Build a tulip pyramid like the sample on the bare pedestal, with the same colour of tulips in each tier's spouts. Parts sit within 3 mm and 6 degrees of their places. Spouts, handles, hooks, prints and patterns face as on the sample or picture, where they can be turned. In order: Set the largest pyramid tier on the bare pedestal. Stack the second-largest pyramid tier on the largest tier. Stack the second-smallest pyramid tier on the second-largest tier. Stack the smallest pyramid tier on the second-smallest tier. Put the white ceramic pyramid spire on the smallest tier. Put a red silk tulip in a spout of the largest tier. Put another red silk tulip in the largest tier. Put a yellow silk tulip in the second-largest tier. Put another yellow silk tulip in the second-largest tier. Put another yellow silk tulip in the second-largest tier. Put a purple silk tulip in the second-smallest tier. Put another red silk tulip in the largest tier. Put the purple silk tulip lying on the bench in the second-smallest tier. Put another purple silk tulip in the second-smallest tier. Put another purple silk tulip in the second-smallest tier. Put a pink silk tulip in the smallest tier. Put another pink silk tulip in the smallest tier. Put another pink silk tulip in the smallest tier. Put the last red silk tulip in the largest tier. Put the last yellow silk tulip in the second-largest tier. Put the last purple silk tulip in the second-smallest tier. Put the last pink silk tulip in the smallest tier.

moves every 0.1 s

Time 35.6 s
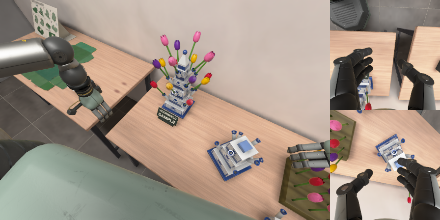C555 R613620281484597517401484501055t500463645i523535646m500535646r477535646e640545198 L425638341500600500420500560056t500538645i523464647m500464647r477464647e369548300 E519555

R515520474500493498500
R512514481499495497500e496516485
R512512483499496497500e496504486
R514514479499495496500e495501484
R520517472498493494500e493503481
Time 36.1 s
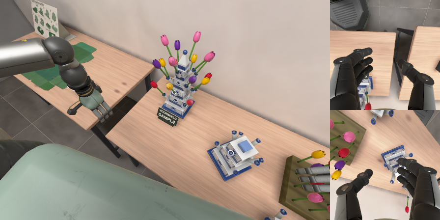C555 R621630269487598515401488491055t500463645i523535646m500535646r477535646e637557186 L425639341500600500420500560056t500538645i523464647m500464647r477464647e369548300 E519555

R525521466496492493500e492503480
R528523464496492492500e491503480
R530524464496491491500
R529524463497491492500
R528523461497490494500
